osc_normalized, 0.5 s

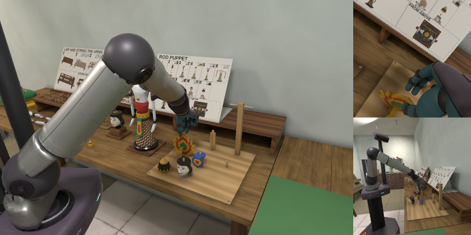R 372 467 118, -10 5 -99, 41 91 0, 20, tips 15 29 125, 24 64 126, 6 64 125, -10 40 66, -21 39 60. Base. Camera 446 -421 592, -10 90 -42, 99 9 -4

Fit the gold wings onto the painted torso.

[0.002, 0.001, -0.088, 0.000, 0.000, 0.000, 0.58, 0.000, 0.000, 0.000, 0.000, 0.000, 0.000, 0.000, 0.000, 0.000, 0.000, 0.000, 0.000, 0.000, 0.000, 0.000, 0.000, 0.000, 0.000]
